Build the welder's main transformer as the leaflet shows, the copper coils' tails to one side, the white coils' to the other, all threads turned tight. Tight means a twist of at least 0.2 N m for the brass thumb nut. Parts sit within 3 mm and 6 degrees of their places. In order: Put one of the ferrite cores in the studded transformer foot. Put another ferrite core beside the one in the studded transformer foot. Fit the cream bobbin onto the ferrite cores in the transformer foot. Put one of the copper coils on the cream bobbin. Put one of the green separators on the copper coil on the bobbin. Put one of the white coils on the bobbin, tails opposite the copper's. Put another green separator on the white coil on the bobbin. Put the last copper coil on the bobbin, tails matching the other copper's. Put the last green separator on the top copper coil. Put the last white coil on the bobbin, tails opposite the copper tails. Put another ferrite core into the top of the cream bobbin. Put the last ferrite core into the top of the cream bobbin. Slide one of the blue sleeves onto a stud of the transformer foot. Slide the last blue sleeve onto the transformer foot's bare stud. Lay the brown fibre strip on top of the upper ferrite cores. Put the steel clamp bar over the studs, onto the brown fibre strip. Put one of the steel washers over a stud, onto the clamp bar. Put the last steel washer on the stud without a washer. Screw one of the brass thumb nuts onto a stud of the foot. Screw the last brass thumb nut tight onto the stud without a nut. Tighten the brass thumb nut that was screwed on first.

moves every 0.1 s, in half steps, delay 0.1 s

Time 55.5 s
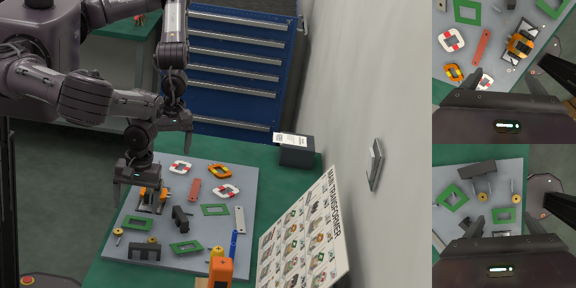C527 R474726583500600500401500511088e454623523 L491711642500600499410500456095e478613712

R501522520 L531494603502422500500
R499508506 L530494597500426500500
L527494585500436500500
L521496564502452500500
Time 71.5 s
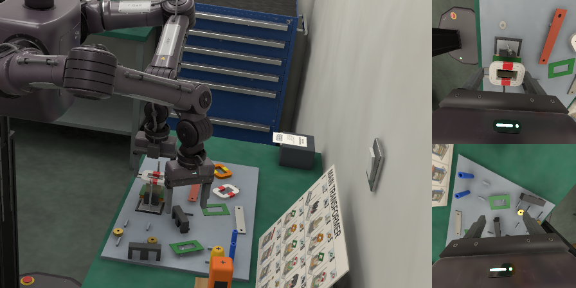C527 R505709565500600500408500460083e451609524 L481723621500600500599500490088e485621686

L496504503
L498500502
hold
hold
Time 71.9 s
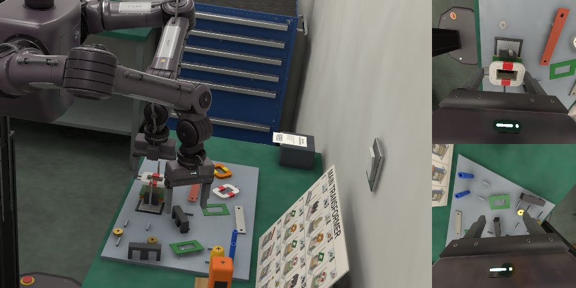C527 R505709565500600500408500460083e451609524 L481725621500600500599501490088e485621686

L498510502
L498524502498500500500
L498530502
L498530502
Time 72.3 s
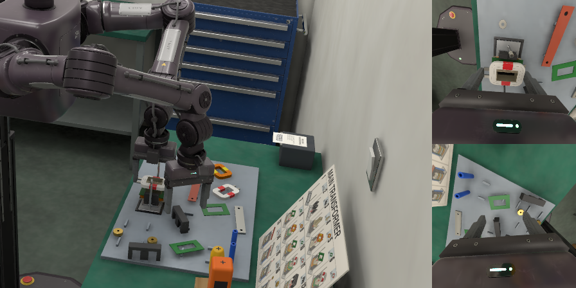C527 R505709565500600500408500460083e451609524 L481728621499600500599501490088e486623686

L498522500
L498512500
L498504502
hold
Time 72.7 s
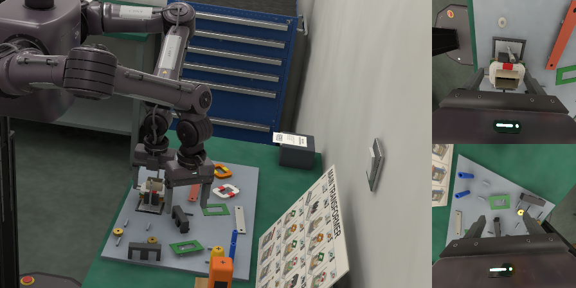C527 R505709565500600500408500460083e451609524 L481733621499600500599501490088e486627685

hold
hold
L498500502500500500510
L498500502500500500507
hold
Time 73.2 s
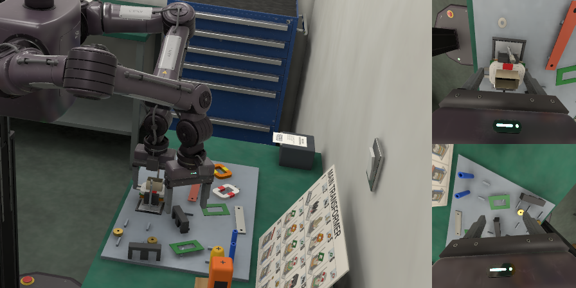C527 R505709565500600500408500460083e451609524 L481733621499600500599501490088e486627685

hold
hold
hold
L498494500
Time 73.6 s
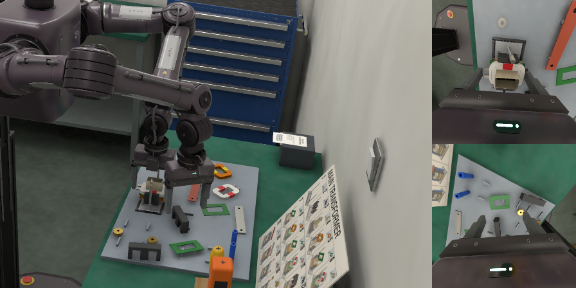C527 R505709565500600500408500460083e451609524 L481733621499600500599501490095e486627685

L496470501
L498442502e495460509
L502422502
L506418501500498500500
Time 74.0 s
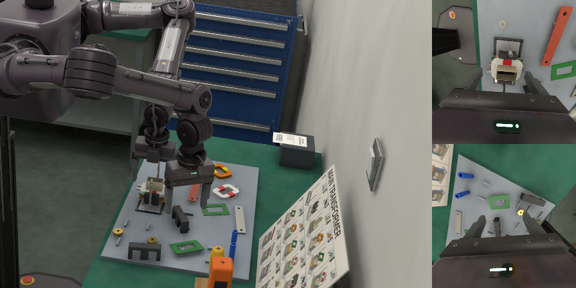C527 R505709565500600500408500460083e451609524 L481724621499600500599501489095e485623686

L522444501500494500500
L544476498500490500500
L574506495500484500500
L596526494500480500500
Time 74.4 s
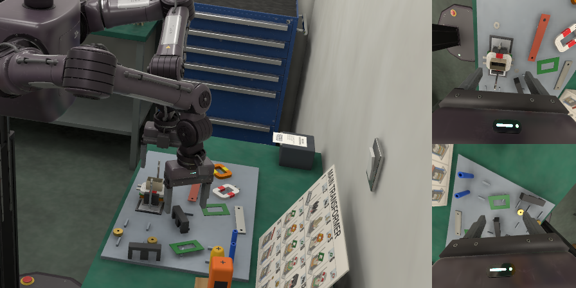C527 R505709565500600500408500460083e451609524 L488715620500600499600500495095e484616689

L606534494500476500500e505522467
L610536494500476498500
L608538494502476498500
L598544494502478498500
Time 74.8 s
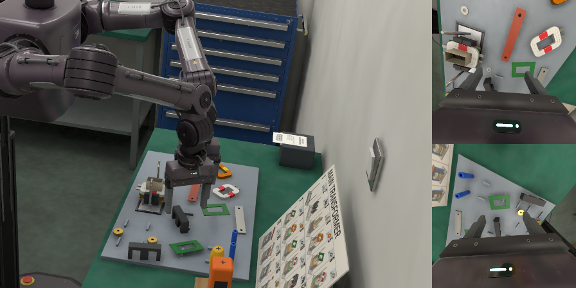C527 R505709565500600500408500460083e451609524 L513723618499600500599501514095e485621682

L568546496500484498500
L536544499498492498500
L514526502
hold
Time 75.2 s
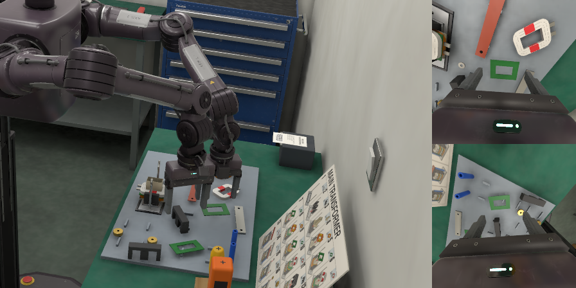C527 R505709565500600500408500460083e451609524 L526733617499600500597501524095e485631672

hold
hold
L496506501500500500493
L496514501
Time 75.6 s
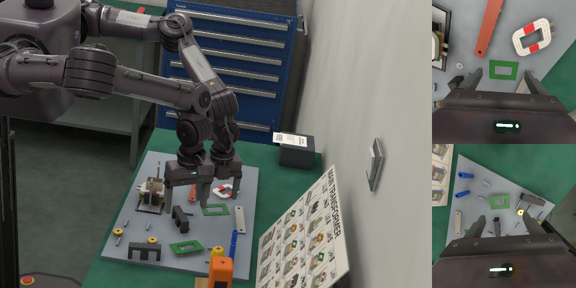C527 R505709565500600500408500460083e451609524 L526733617500600500597500523095e485631672

L496516503
L496516503
L496516503
L496514503
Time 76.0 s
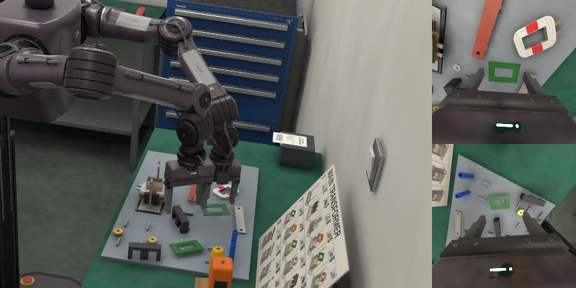C527 R505709565500600500408500460083e451609524 L526737617500600500597500523088e485633671

L498516502
L498518502
L496512503
hold
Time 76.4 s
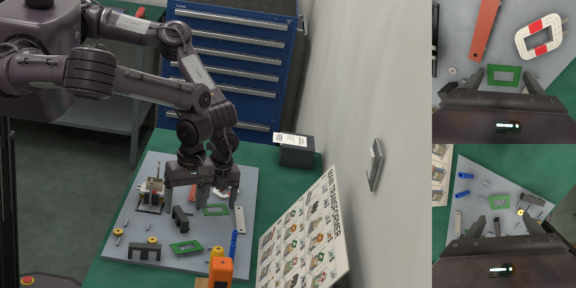C527 R505709565500600500408500460083e451609524 L526740617500600500597500523088e485636670

hold
L496500503500500500481
hold
hold
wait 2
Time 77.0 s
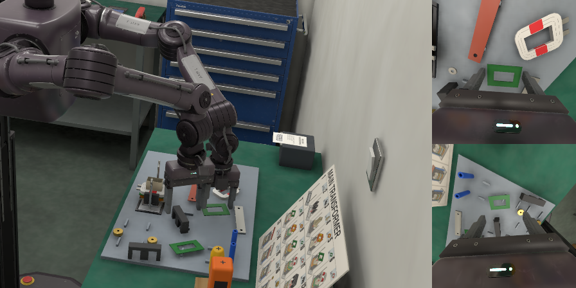C527 R505709565500600500408500460083e451609524 L526740617500600500597500523076e485636670

hold
L498496502500500500492
L494480503
L486460504500502500500e499472510
L461440508500508500500e504452530
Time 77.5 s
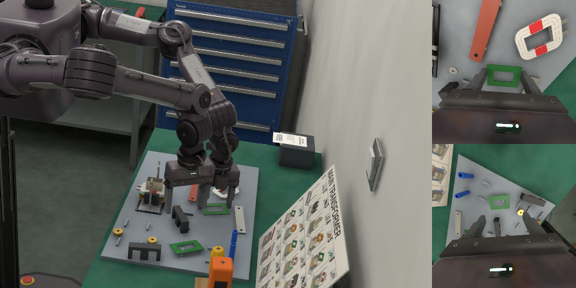C527 R505709565500600500408500460083e451609524 L526738617500600500597500523076e485633672

L433430512500514500500e503444548
L409434515500520500500
L393444516500524502500
L389450514500526502500
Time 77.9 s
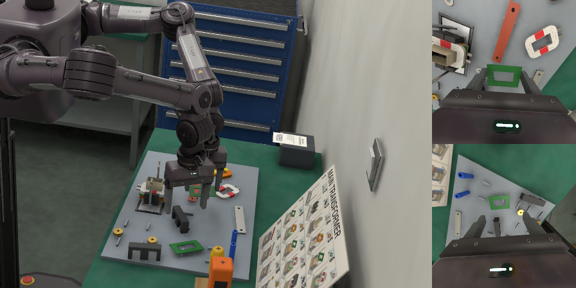C527 R505709565500600500408500460083e450610524 L513725619501600500599499513076e485624681

L391456514500524502500e494466531
L403472514500522502500
L419492512502518502500
L447516508500512500500
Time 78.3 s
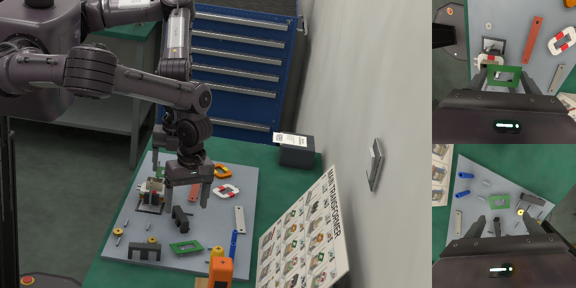C527 R505709565500600500408500460083e451609524 L488716622500600500600500493076e484617689

L472530502500506500500
L488522502
hold
hold
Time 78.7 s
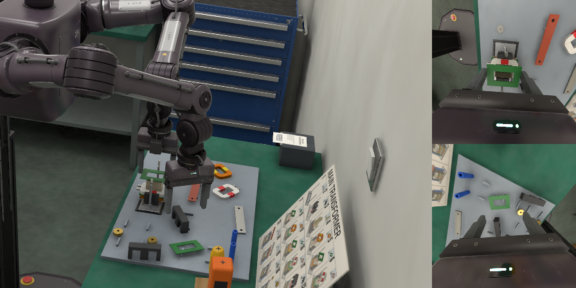C527 R505709565500600500408500460083e451609524 L482721623500600501599500489076e485619689

hold
L498506502
L500512502
L498514502500502500500
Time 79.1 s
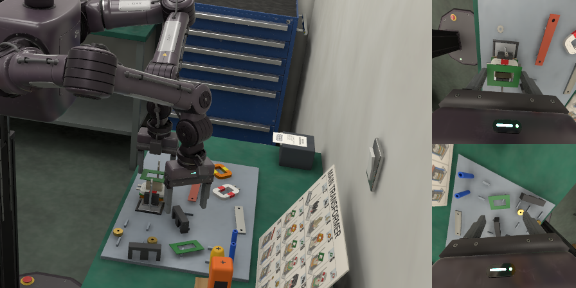C527 R505709565500600500408500460083e451609524 L482721623500600501599500489076e485619689

L498512502
L498510502
L496508503
hold
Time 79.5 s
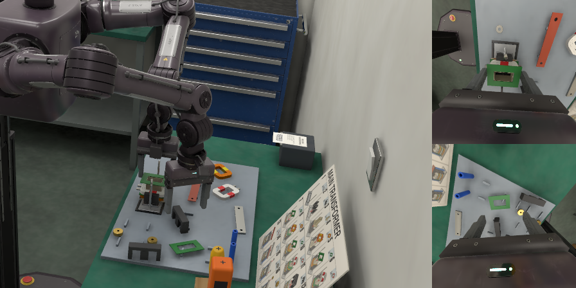C527 R505709565500600500408500460083e451609524 L482724623500600501599500489076e485621688

L498500500
hold
hold
L498514502
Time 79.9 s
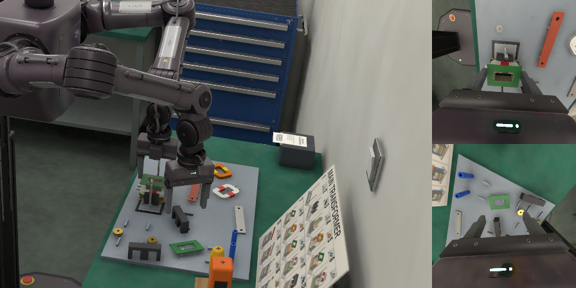C527 R505709565500600500408500460083e451609524 L482725623500600501599500489076e485622688

L498530502
L498528502
L498518502
L498508502
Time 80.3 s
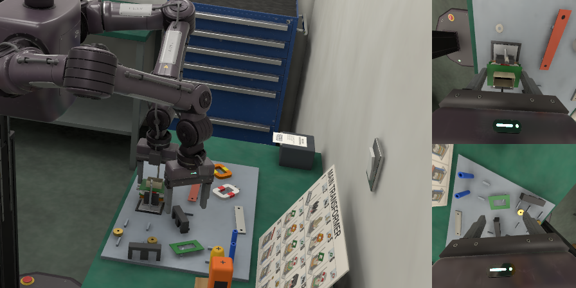C527 R505709565500600500408500460083e451609524 L482730623500600501599500489076e486625687

hold
hold
hold
L498500502500500500525
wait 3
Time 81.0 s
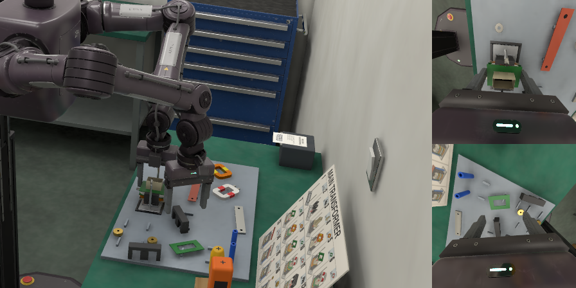C527 R505709565500600500408500460083e451609524 L482731623500600501599500489076e486625687

hold
hold
L498498500
hold
L498494502
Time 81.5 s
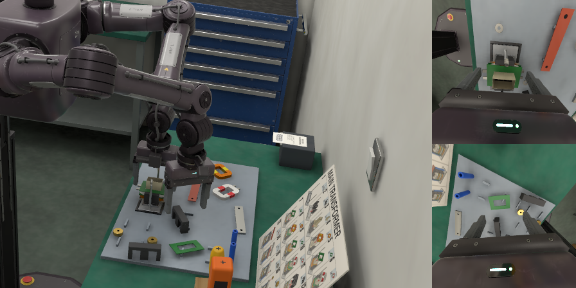C527 R505709565500600500408500460083e451609524 L482731623500600501599500489101e486626687

L498474502e499482504
L498448502e495466509
L503426506500502500500e490452518
L508416513500506500500
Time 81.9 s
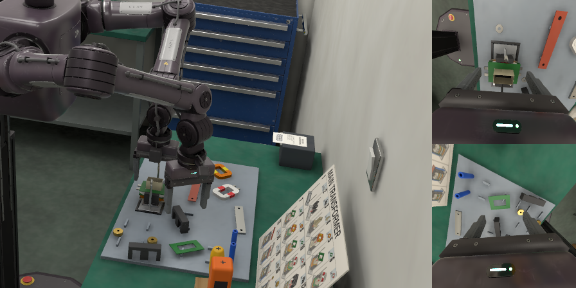C527 R505709565500600500408500460083e451609524 L482725623500600500599500489101e485621688

L520432523500512500500
L534460539500518500500
L553490557500528500500
L567510569500536500500
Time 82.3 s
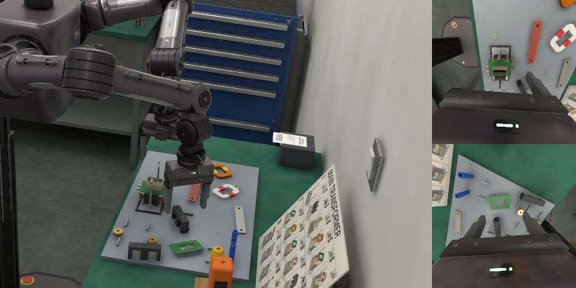C527 R505709565500600500408500460083e451609524 L487711628500600500598500480101e482612695

L574522576500540500500
L574524578500540500500e491500536
L574524578500540500500e492500529
L574524578500542498500
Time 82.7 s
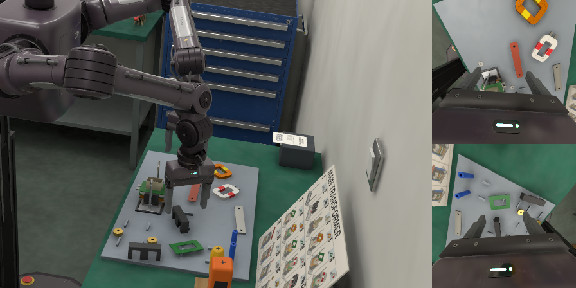C527 R505709565500600500408500460083e451609524 L503715644500600500588501452101e480612706

L574528576500542498500e498524525
L574528576500540500500e501538522
L567536573500536500500e504546516
L557542560500532498500e505548509
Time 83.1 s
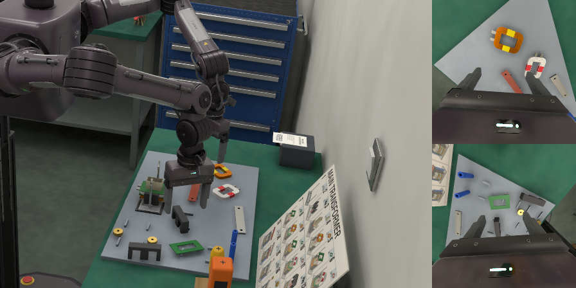C527 R505709565500600500408500460083e451609524 L520721661499600500569500428101e479617712

L536544539500522498500e509544495
L517540518500512498500
L503524506
L498506500
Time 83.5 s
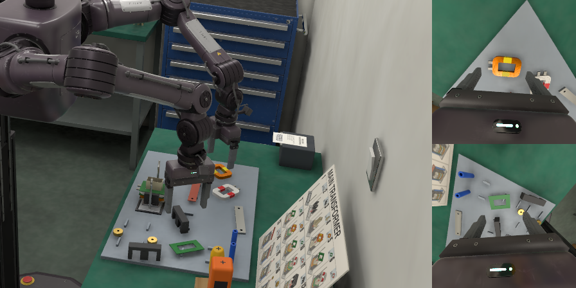C527 R505709565500600500408500460083e451609524 L530732670500600499555500417101e480625713

hold
hold
hold
hold
L498498498
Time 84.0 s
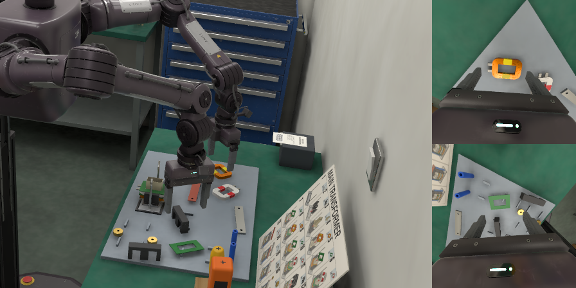C527 R505709565500600500408500460083e451609524 L530732670500600499555499417101e480625713

L497498496
hold
hold
hold
L496512501
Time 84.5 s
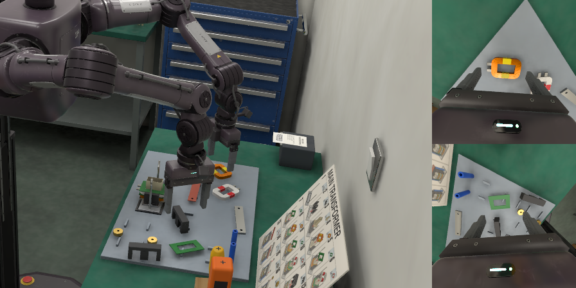C527 R505709565500600500408500460083e451609524 L530732670500600500555499417101e480625713

L496524501
L498524500
L498520500
L498520500
